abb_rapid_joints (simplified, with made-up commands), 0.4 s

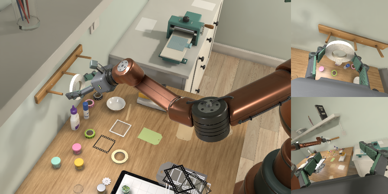R joints 12 26 9 118 -82 71 -38, 465 -115 483, 34 94 -7, 93 -35 -13, 138. L joints -19 81 2 89 28 -39 -108, 480 882 309, 57 58 -58, 71 -70 0, 92. Torso joints 506. Camera -513 1108 1260, 63 -34 -70, -42 -91 6
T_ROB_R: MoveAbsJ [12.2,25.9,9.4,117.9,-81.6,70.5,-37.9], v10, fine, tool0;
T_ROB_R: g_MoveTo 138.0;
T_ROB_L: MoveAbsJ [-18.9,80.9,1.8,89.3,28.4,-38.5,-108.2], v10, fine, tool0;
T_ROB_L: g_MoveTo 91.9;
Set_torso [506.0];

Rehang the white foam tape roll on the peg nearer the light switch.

T_ROB_L: MoveAbsJ [0.3,76.5,-11.0,93.8,22.8,-52.8,-105.0], v300, fine, tool0;
T_ROB_L: g_MoveTo 91.0;
